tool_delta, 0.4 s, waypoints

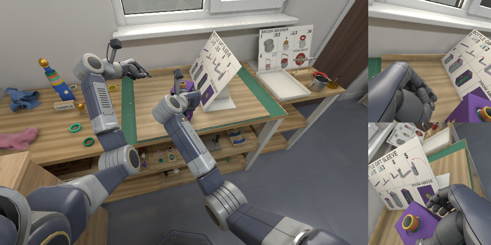R 7 427 542, -27 39 88, 95 26 17, 57, tips 13 9 125, 21 82 126, 4 81 125, -12 81 121, -28 83 109. L -148 384 588, 75 64 17, 22 0 -98, 0, tips 21 -44 80, 18 -47 124, 6 -44 74, -10 -40 66, -22 -39 60. Base. Head 7 49. Camera 1393, 0 76 65, 100 0 0

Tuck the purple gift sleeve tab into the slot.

R509499436500500500499t499501500i500500500m500500500r500501500l500500500 L500501493500500500501t500500500i499500500m500500500r500500500l500500500
